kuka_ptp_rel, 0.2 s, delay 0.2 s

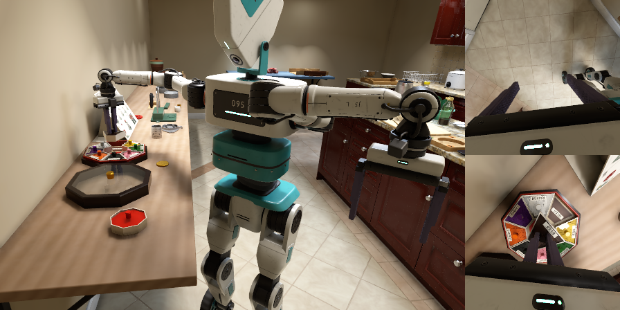R joints 87 121 -84 78 -88 94 -125, 110 -735 132, 1 1 -100, -99 14 -1, 18. L joints 106 -11 83 106 72 95 83, 330 500 221, 0 0 -100, 0 -100 0, 128. Torso joints 397. Base. Camera 976 511 587, -78 -50 -37, -55 84 4

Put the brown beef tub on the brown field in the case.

R: PTP_REL {A1 0.45, A2 -0.79, A3 -2.08, A4 -4.74, A5 0.50, A6 -1.40, A7 -5.81}
R: GRIP(11.6)
L: PTP_REL {A1 -0.01, A2 0.04, A3 0.03, A4 -0.06, A5 0.01, A6 -0.01, A7 0.02}
